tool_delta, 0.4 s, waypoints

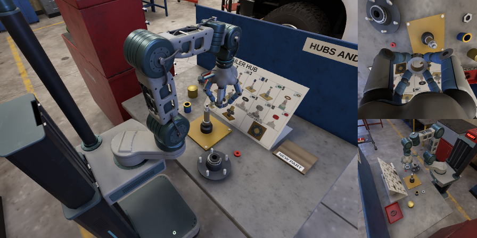R 134 521 625, 1 100 0, 30 0 95, 48, tips 0 -34 156, 34 0 157, 0 33 157, -33 0 157. Base. Camera 742, -6 70 71, 100 8 0

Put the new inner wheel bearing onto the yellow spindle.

R558508509500501500485t500513495i479500491m500479491r521500491 B500500500
